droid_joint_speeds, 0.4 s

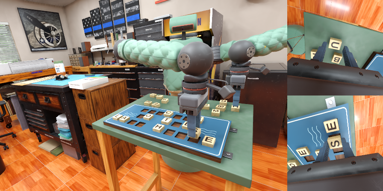R joints 103 13 -107 62 -72 84 -22, 980 -3 52, 0 0 -100, 92 -39 0, 35. L joints 111 47 -110 112 101 -81 130, 724 195 42, 0 0 -100, 93 -38 0, 46. Torso joints 507. Base. Camera 1390 -45 297, -92 -24 -30, -22 97 -10

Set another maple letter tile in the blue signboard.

[-0.04, 0.01, -0.01, 0.02, -0.02, -0.04, 0.01, 0.78, -0.05, 0.00, -0.01, 0.01, -0.05, 0.04, 0.02, 0.58, 0.000, 0.000, 0.000, 0.000]
